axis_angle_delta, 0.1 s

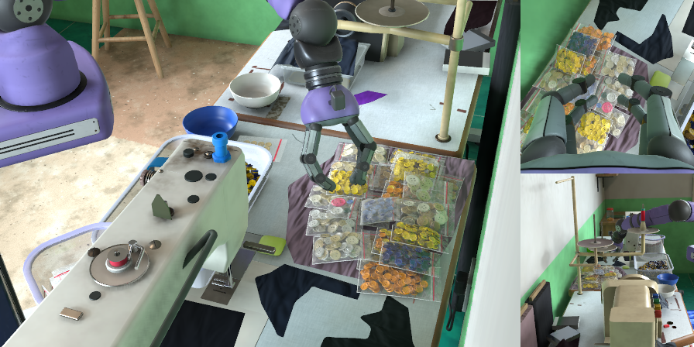R 452 -409 853, -9 -57 -82, -98 21 -4, 32, tips 18 -24 147, 18 23 147, -18 23 147, -18 -24 147. Camera 6 -1165 1532, 30 74 -60, 91 -41 -5

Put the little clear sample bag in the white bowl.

position: -0.1 0.0 -0.2; rotation: 0.94 -0.03 -0.33 0.2; gripper: 3.2; index: 0.0 0.1 0.0; middle: 0.0 0.1 0.0; ring: 0.0 -0.1 0.0
